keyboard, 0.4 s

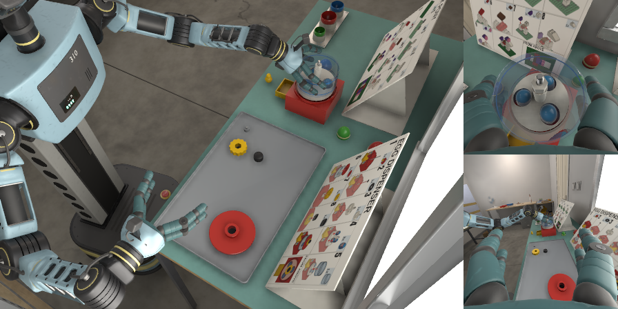R -171 731 383, 52 7 85, 84 13 -53, 112, tips 19 -66 131, 19 66 131, -19 66 131, -19 -66 131. L 192 915 890, 80 60 -2, -3 1 -100, 112, tips 18 72 127, 19 -73 127, -19 -69 129, -19 67 129. Base. Camera 1061, -6 83 55, 100 7 0

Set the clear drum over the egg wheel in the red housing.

L> f14
